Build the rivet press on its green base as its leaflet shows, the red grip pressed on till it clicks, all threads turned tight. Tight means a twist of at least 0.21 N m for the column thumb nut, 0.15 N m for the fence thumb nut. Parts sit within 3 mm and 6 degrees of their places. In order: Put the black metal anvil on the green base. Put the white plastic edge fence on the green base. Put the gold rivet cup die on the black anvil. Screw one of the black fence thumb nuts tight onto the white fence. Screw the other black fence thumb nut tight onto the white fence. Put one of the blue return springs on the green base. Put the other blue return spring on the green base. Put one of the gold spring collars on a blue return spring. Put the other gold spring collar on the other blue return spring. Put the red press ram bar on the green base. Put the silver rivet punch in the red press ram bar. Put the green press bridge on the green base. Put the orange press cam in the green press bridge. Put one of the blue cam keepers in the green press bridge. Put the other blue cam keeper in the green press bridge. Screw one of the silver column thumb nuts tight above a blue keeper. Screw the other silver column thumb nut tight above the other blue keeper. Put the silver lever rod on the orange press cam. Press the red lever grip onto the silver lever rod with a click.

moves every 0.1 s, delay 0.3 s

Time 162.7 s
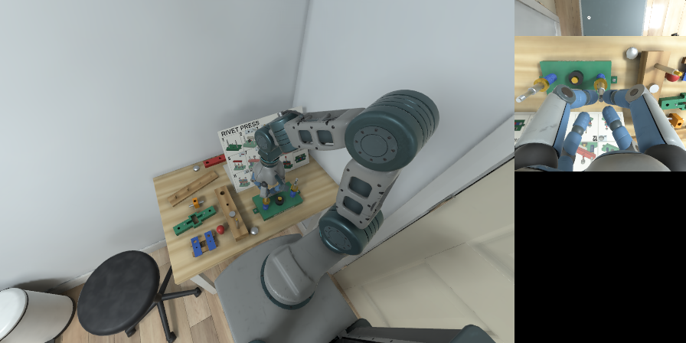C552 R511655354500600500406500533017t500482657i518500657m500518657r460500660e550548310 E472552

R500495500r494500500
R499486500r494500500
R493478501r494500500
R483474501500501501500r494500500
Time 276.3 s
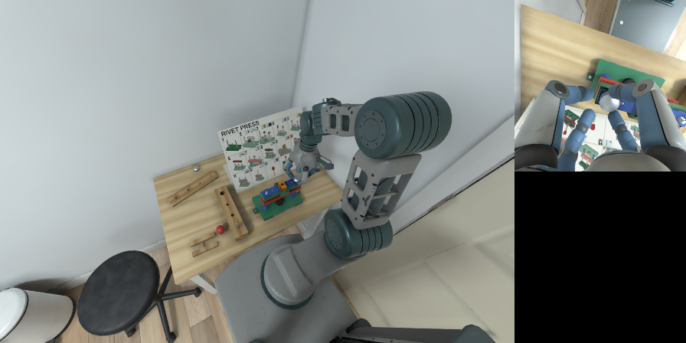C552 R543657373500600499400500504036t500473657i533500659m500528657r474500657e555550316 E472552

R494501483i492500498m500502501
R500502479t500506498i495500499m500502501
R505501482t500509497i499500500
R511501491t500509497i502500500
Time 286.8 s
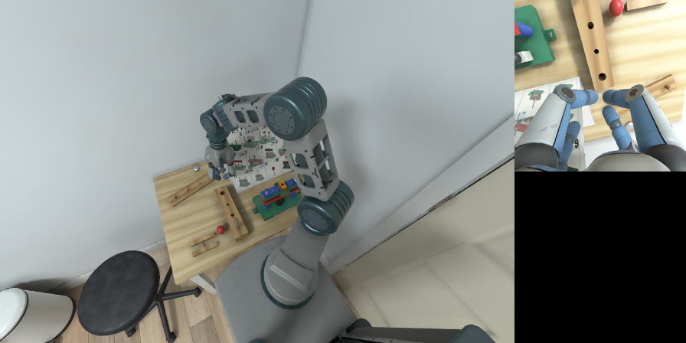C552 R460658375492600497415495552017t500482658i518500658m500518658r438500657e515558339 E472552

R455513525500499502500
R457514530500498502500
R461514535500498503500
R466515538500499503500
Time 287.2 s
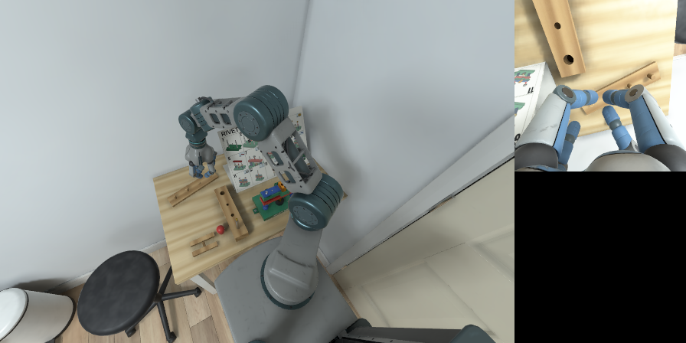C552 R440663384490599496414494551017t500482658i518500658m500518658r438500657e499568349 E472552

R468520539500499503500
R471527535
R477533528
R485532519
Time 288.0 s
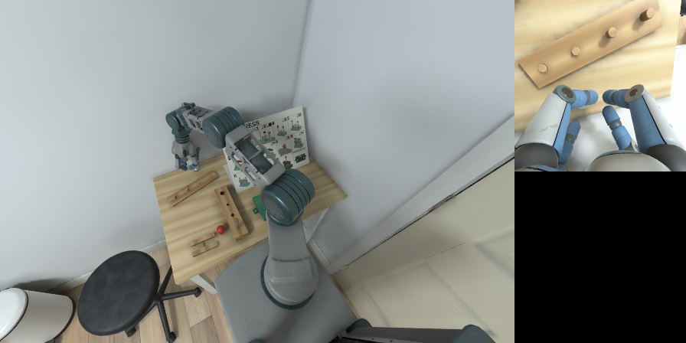C552 R417684407486599494413491549017t500482658i518500658m500518658r438500657e477593367 E472552

hold
hold
R500504500
R500509500
R500511500
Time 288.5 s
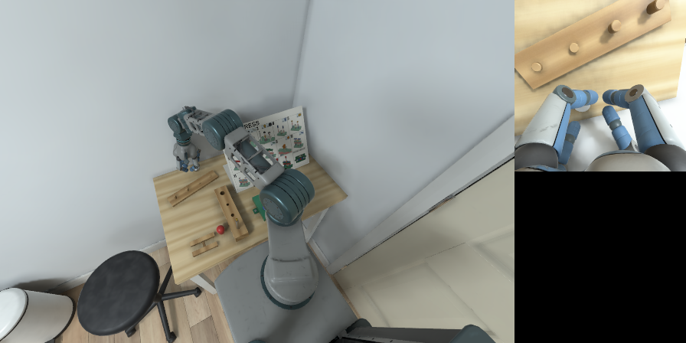C552 R417685408486599495413490549017t500482658i518500658m500518658r438500657e476594367 E472552

R501510500e501509501
R501510500
R500509500
R499505500
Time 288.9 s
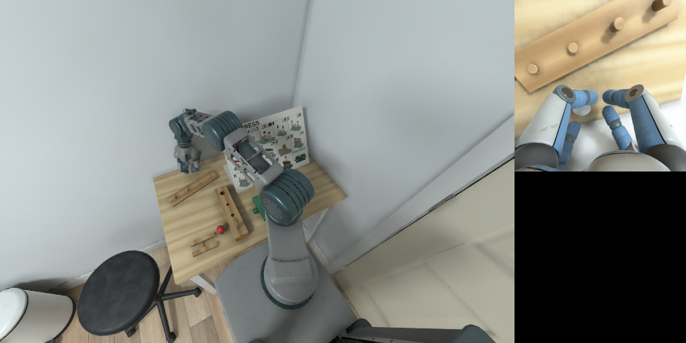C552 R418689408486599495413490549017t500482658i518500658m500518658r438500657e476596368 E472552

hold
hold
R499500495
R498500490
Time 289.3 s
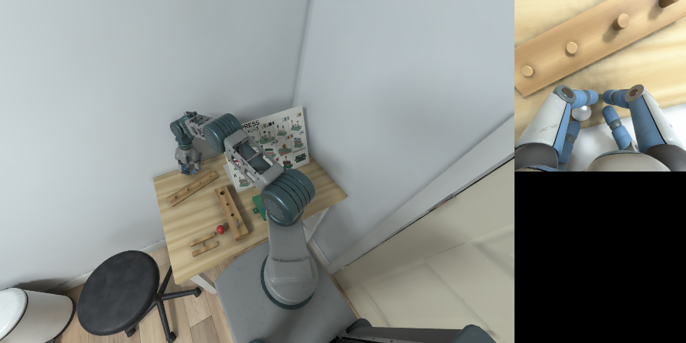C552 R417691408486599495413490549017t500482658i518500658m500518658r438500657e476598368 E472552

R497500487
R498499488r501500500
R499495492
R499489498r502500501
R500484501
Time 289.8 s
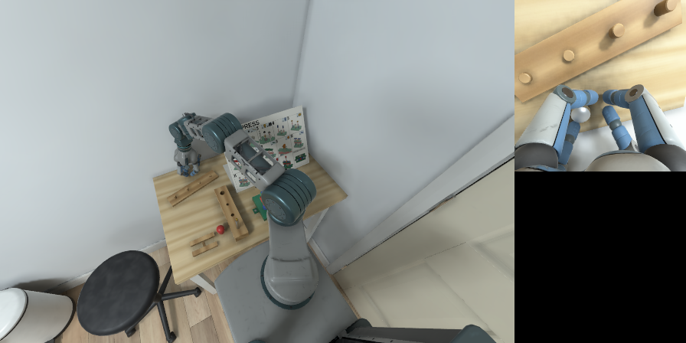C552 R417691404486599495413490549017t500482658i518500658m500518658r437500657e476596366 E472552

R500483501r501500500
R501489500r499500500
R500495500
hold
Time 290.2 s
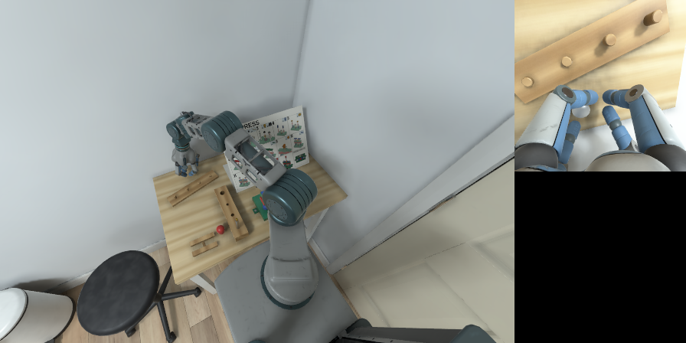C552 R416686403486599495413490549017t500482658i518500658m500518658r439500658e477592365 E472552

hold
Rt500487500i512500500m500513500r531500500
hold
hold
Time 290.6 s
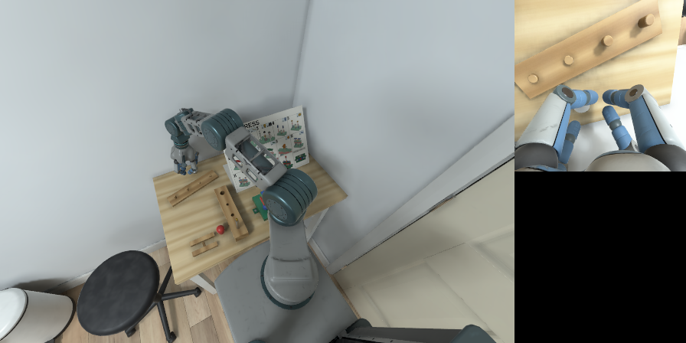C552 R416684403486599495413490549017t500482658i518500658m500518658r438500658e477592365 E472552

hold
Rr504500499
hold
hold
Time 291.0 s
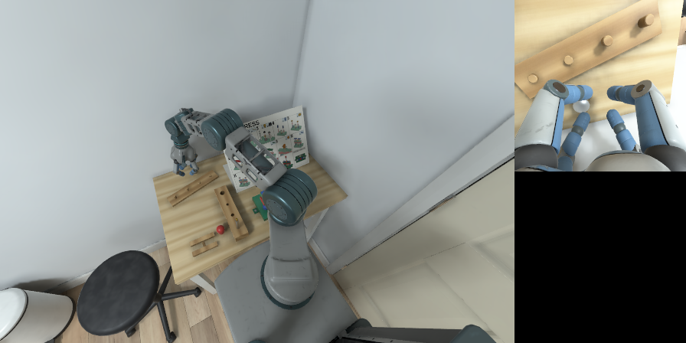C552 R416684403486599495413490549041t500470658i529500658m500530658r467500658e477592365 E472552

hold
R502494503501497498500
R505489508502494496500
R510493516504491493500
R514502520505489490500
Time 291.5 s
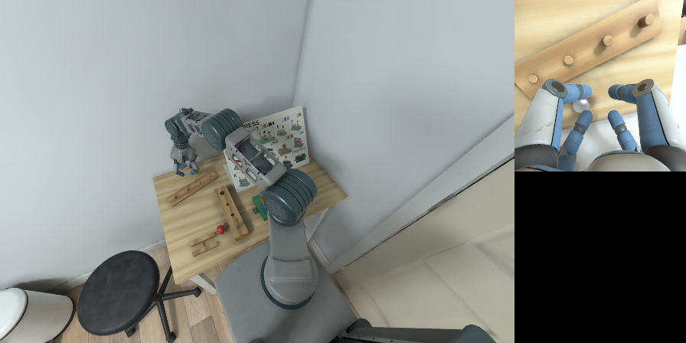C552 R417684403487599495412491547043t500469658i530500658m500531658r469500658e477592364 E472552

R510511515504491492500
R504515507502494495500
R502511502
hold
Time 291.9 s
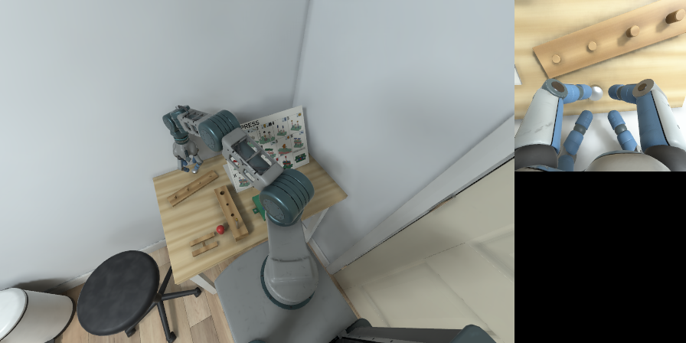C552 R421683410498600499406498535043t500469658i530500658m500531658r469500658e473594365 E472552

hold
hold
hold
R500508500
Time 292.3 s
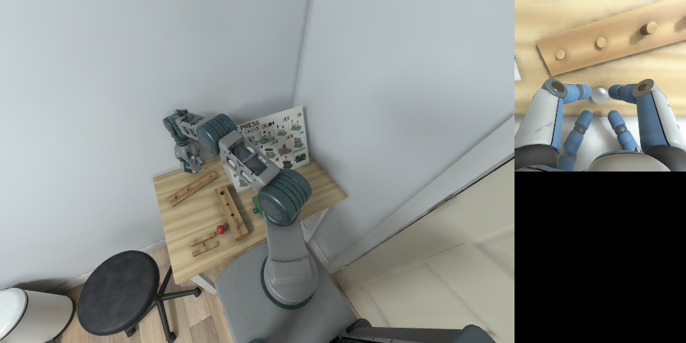C552 R422686411500600500406500533043t500469658i530500658m500531658r469500658e472596365 E472552

R501515500
R500518500
R500515500
R500510500
hold
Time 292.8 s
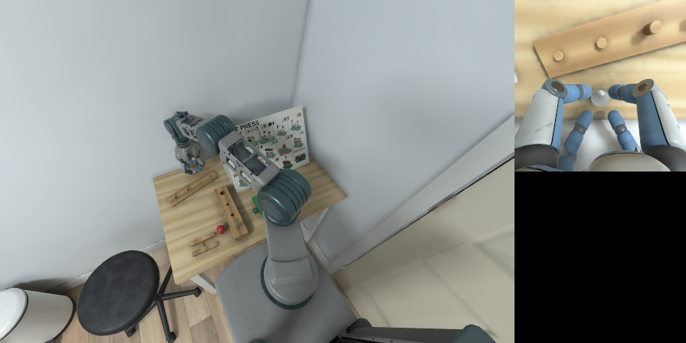C552 R422690410500600500406500533043t500469658i530500658m500531658r469500658e471599365 E472552

hold
Rt500505500i495500500m500495500r505500500
hold
Rt500505500i495500500m500494500r505500500
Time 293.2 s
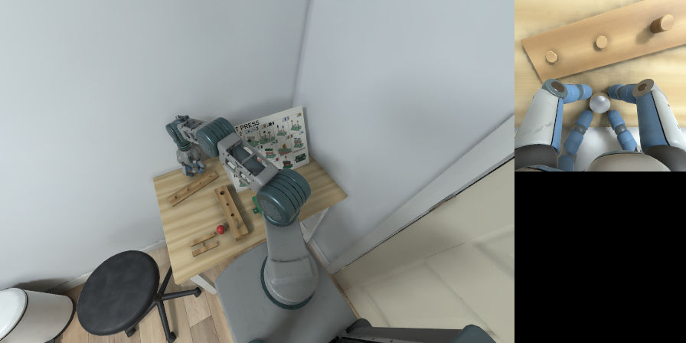C552 R422694411500600500406500533042t500469658i530500658m500530658r469500657e471600366 E472552

Rt500505500i495500500m500495500r505500500
Rt500505500i495500500m500495500r505500500
Rt500501500i499500500m500494500r505500500
Rt500503498i495500498m500495498r505500498
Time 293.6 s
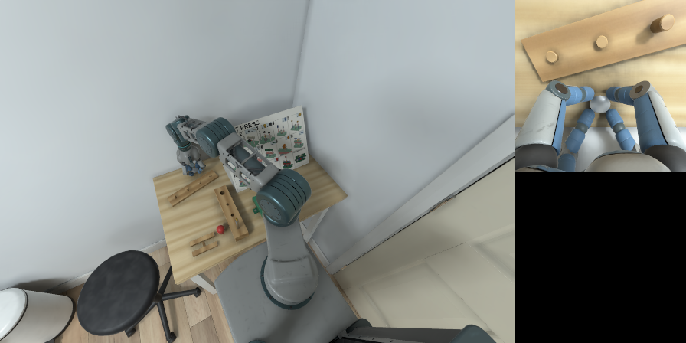C552 R422693411500600500406500533030t500476658i524500658m500525658r475500658e471600366 E472552

Rt500508496i487500494m500488494r511500494
Rt500513494i481500491m500482491r517500491
Ri481500491m500482491r518500491
hold
Ri482500491
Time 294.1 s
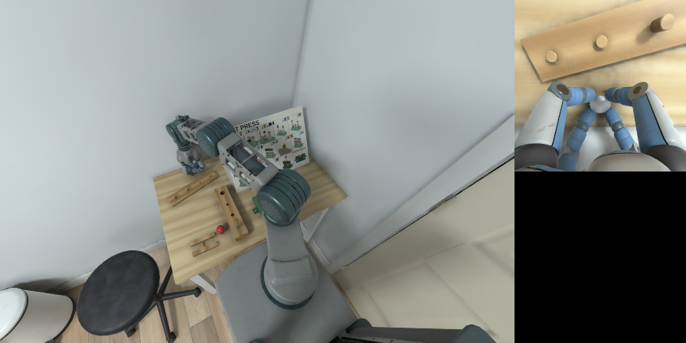C552 R422694411500600500406500533027t500477657i523500657m500523657r477500657e471600366 E472552

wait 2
R501491500
R501480499
R504465497501498500500e511481494
R510457494500496500500
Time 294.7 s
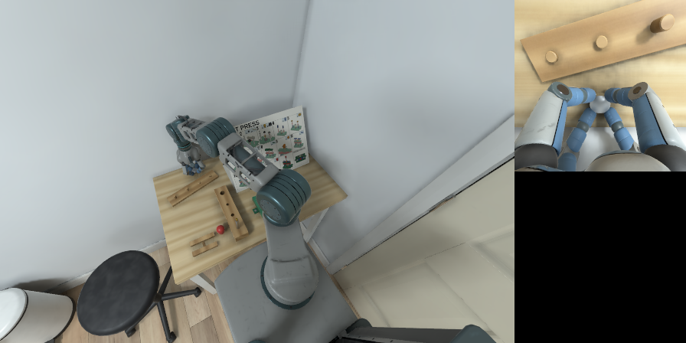C552 R422693410500600500406500533026t500477657i523500657m500522657r477500657e471599366 E472552

R518453490500494500500
R524455485500491500500
R530460481499489499500
R535464478499489499500
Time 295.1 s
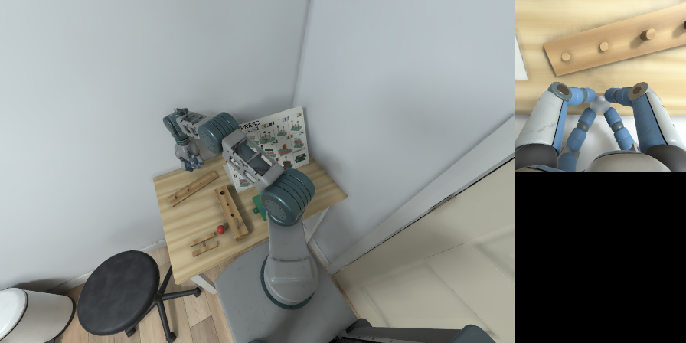C552 R425679409500600500404499529026t500477657i523500657m500522657r477500657e478589362 E472552

R539470476499489499500
R541473474499489500500
R543477474499488500500
R544480474499488499500
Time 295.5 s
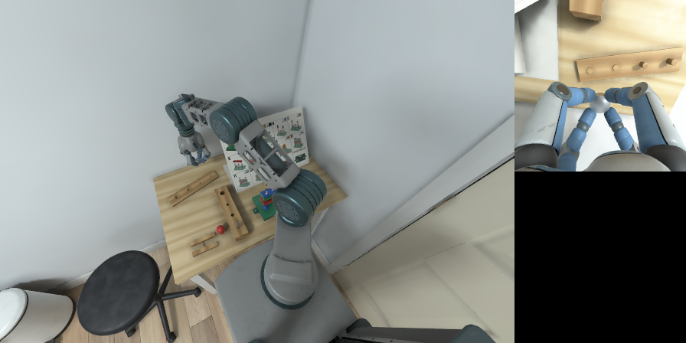C552 R440662399500600501401500513026t500477657i523500657m500522657r477500657e492574354 E472552

R544483473499489499500
R545485472499489499500
R546487472499489500500
R546488472499488500500
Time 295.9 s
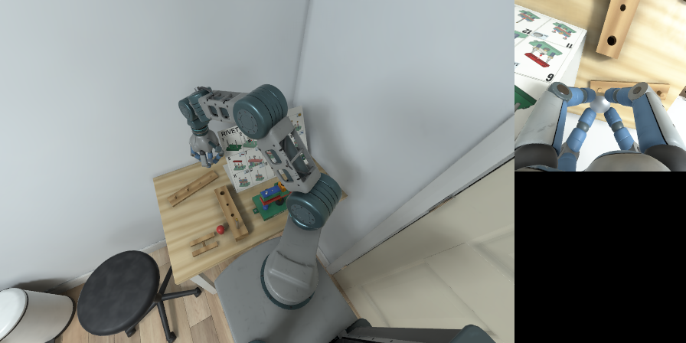C552 R455654389500600500400500498026t500477657i523500657m500522657r477500657e509562344 E472552

R546489472499488499500
R546490471499489499500
R546492471499489499500
R546493472499489499500
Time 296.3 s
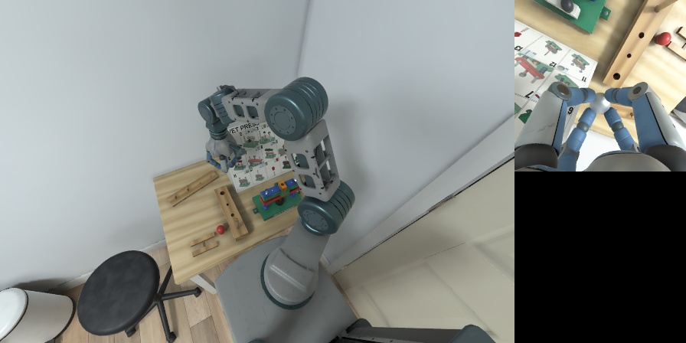C552 R474648377499600500402499482026t500477657i523500657m500522657r477500657e526554332 E472552

R546496472500489500500
R546501472500490500500
R542509474499492499500
R535516479499495499500
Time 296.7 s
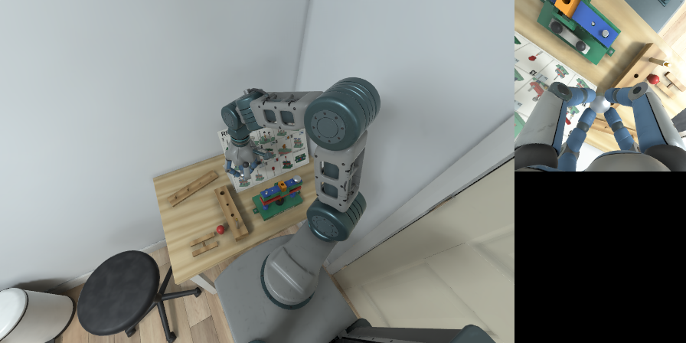C552 R495645363500600500407500464026t500477657i523500657m500522657r477500657e542549318 E472552

R521520487
R510518494
R502511499
R500504500
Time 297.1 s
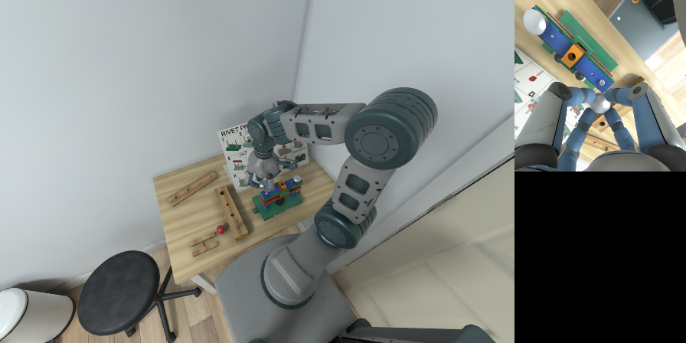C552 R509650355500600500410500457026t500477657i523500657m500522657r477500657e551547309 E472552

hold
hold
hold
R500500500
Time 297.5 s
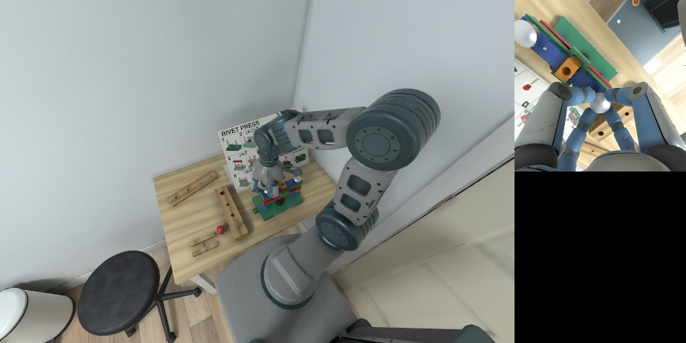C552 R510654354500600500410500457026t500477657i523500657m500522657r477500657e550548310 E472552

R500502500
R500503500
R500504500
R500504500
R500504500
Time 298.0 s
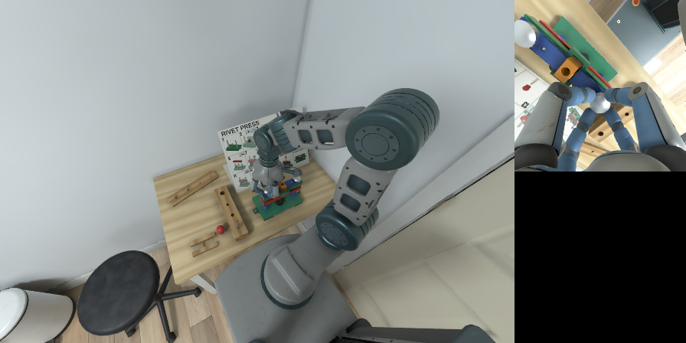C552 R510655354500600500410500457026t500477657i523500657m500522657r477500657e550548311 E472552

R500503500e498503499
hold
hold
hold
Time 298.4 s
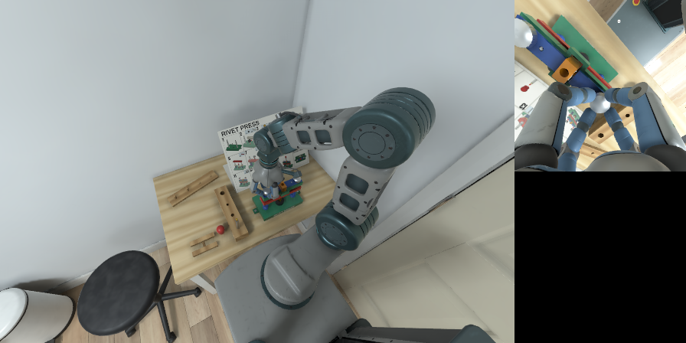C552 R510656354500600500410500457026t500477657i523500657m500522657r477500657e549548311 E472552

Rt500511495i482499491r517499491
R500501500500503500500i482499491r517499491
R500500500500521500500i482499491r517499491
R500500500500541500500i482499491r517499492
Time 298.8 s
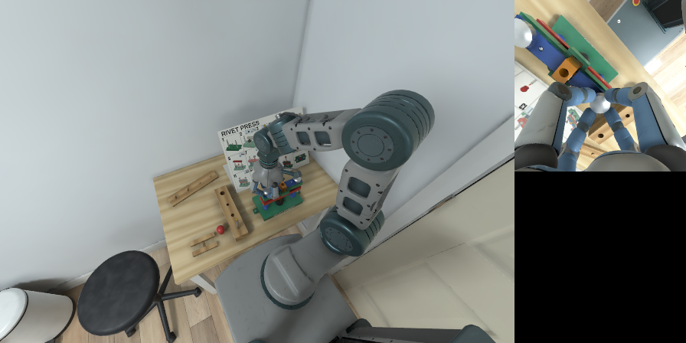C552 R510656354500600500410500457026t500477657i522500657m500522657r477500657e549548311 E472552

R500500500500552500500i482499491m501482491r517499492
R500500500500554500500i482499491m501482491r517499492
R500500500500555500500i482499491m501482491r517499492
R500500500500555500500i482499491r517499492
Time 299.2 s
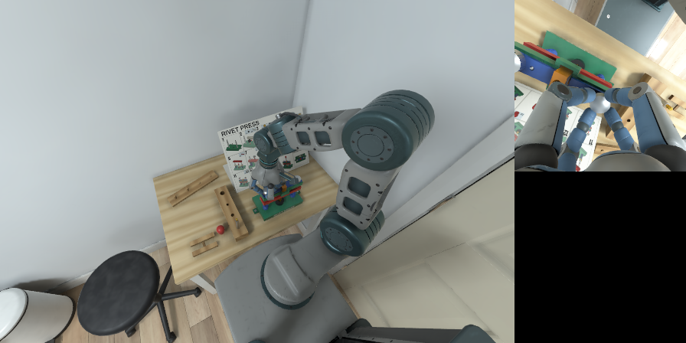C552 R510656354500600500400500504026t500477657i522500657m500522657r477500657e549548311 E472552

R500500500500554500500i482498491m501482491r517498492
R500500500500550500500i482498491m501482491r517498492
R500500500500532501500i482498491m501482491r517498492e500503497
R500500500500513501500i482498491m501482491r517498492
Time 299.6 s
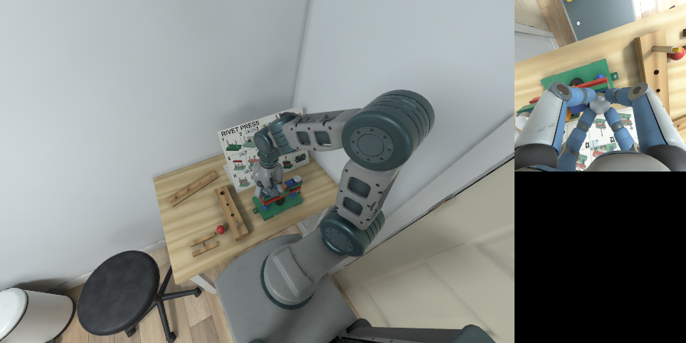C552 R510656354500600500433500574026t500477657i522500657m500522657r477500657e549548311 E472552

Ri482498491m501483491r517498492
R500500500i482498491m501482491r517498492
Ri482498491m501482491r517498492
Rt500505498i491499496m500491496r509499496
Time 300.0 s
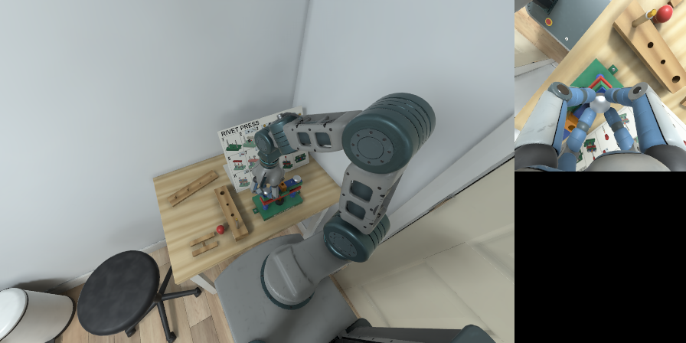C552 R510656354499600500457500590026t500477657i522500657m500522657r477500657e549549310 E472552

Rt500499500i499500500m500499500r501500500
Rt500498500i502500500m500502500r498500500
Rt500497500i503500500m500503500r497500500
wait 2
Ri502500500m500502500r499500500
Rr499500500
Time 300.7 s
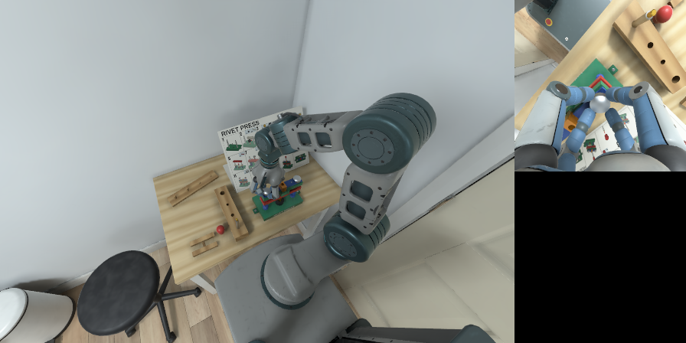C552 R510656354499600500457500590033t500473657i526500658m500526657r474500657e549549310 E472552

Rt500499500r499500500
R500499500500500499500r499500500
R496499501500499499500
R488499505500498500500
R486500502500497500500
R491500493500496500500t500501500
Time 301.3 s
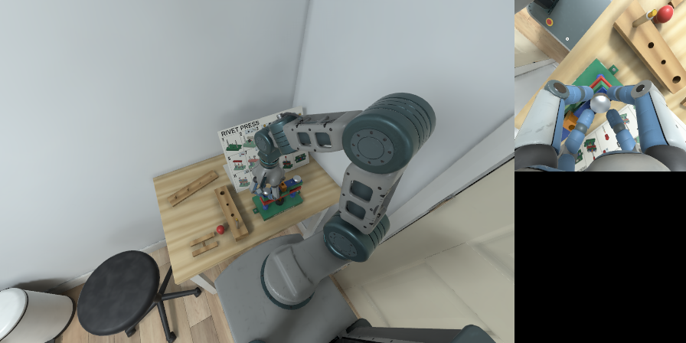C552 R510656354500600500456500590036t500472657i528500658m500527658r473500657e549549310 E472552

R500500486501496500500
R508500484500495500500r508500498
R514501488500496500500r512500497
R516500497500496501500r512500497
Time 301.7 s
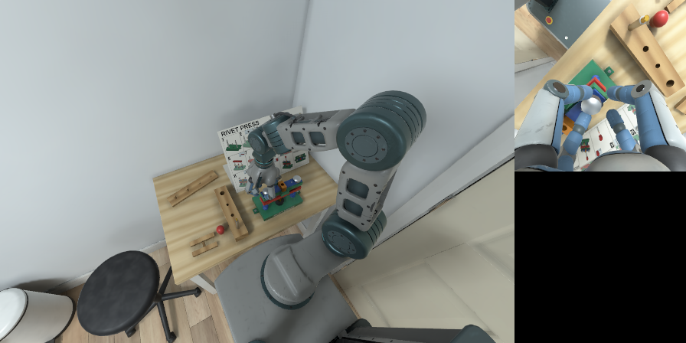C552 R507656353500600500452500588036t500472657i528500658m500527658r464500660e548549310 E472552

R517501505499496500500r511500497
R516501511499497499500m500493498
R509501514499497499500m500490497r499500500
R499500516500496499500m500490497r496500501
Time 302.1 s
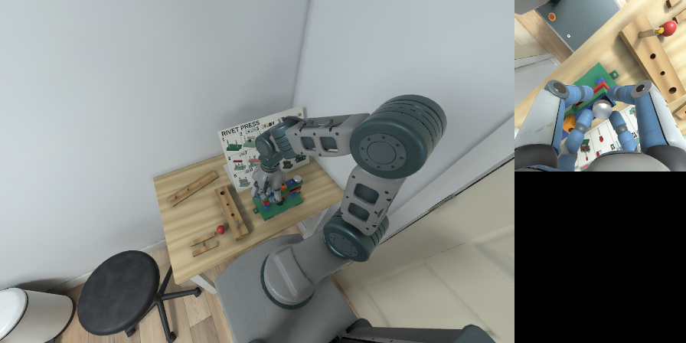C552 R512656351499600501446499584044t500472657i528500658m500535660r475500657e552548307 E472552

R491501516500496500500m500492497
R486501512500497500500i491500498m500497499r497500501
R485501503501497500500i489500497m500502501
R484500494501496500500i490500497
